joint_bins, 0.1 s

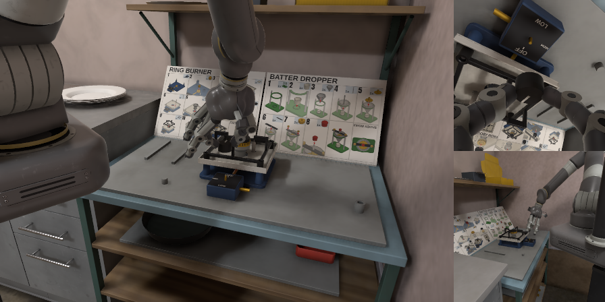R joints 74 37 68 133 -34 30 -148, 488 1 941, 20 35 -91, -87 49 0, 27, tips 0 -27 175, 30 96 176, 0 24 178, -30 94 176. Torso joints 769. Base. Camera -9 -561 1231, 61 68 -39, 75 -66 2

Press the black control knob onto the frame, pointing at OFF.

126 130 123 128 126 125 128 21 128 128 128 128 128 128 128 128 128 128 128 128 128 128 128 128
